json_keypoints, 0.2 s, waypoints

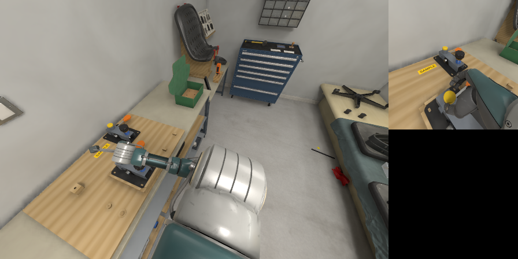R 570 -251 148, 40 26 -88, 51 -86 -2, 46, tips 15 16 124, 24 78 126, 6 77 125, -10 41 62, -22 40 55. Base. Head -68 49. Camera 81 -77 751, 24 -61 -75, -93 -37 0
{"arm": {"points": [522.3, -282.3, 253.2, 553.4, -222.7, 148.4, 587.4, -279.5, 147.2], "thumb": [15.1, 16.1, 124.5], "index": [24.3, 77.5, 125.9], "middle": [6.3, 77.2, 125.5], "ring": [-10.2, 40.9, 61.8], "little": [-21.8, 39.8, 55.4]}, "base": [0.0, 0.0, 0.000], "head": [-1.194, 0.850]}

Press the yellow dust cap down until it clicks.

{"arm": {"points": [518.3, -268.0, 261.0, 549.3, -208.2, 156.3, 583.4, -265.2, 154.9], "thumb": [15.3, 16.3, 124.5], "index": [24.3, 77.7, 125.9], "middle": [6.2, 77.4, 125.5], "ring": [-10.2, 41.5, 64.1], "little": [-21.6, 39.9, 56.7]}, "base": [0.0, 0.1, 0.000]}
